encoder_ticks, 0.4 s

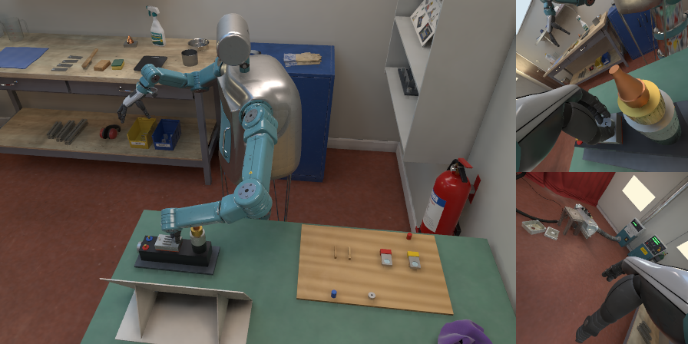R joints 29 47 -16 118 40 -90 31, 472 -315 249, 0 0 -100, 100 0 0, 96, tips 15 -12 123, 21 106 124, 4 106 125. L joints 54 72 -76 97 114 -53 -74, 377 330 119, 0 0 -100, -17 99 0, 15, tips 15 -32 125, 24 -62 126, 6 -62 125. Torso joints 449. Base. Camera 338 1417 1283, -19 -75 -64, -97 25 -1
2378,2582,1870,3395,2504,1026,2395,96,15,-12,123,21,106,124,4,106,125,2661,2872,1183,3147,3344,1451,1203,15,15,-32,125,24,-62,126,6,-62,125,449,0,0,2048

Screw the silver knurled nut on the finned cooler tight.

2375,2582,1871,3395,2503,1029,2395,96,15,-12,123,21,106,124,4,106,125,2748,2690,1167,2952,3308,1055,762,0,17,-49,119,22,-52,123,6,-56,123,450,0,0,2048
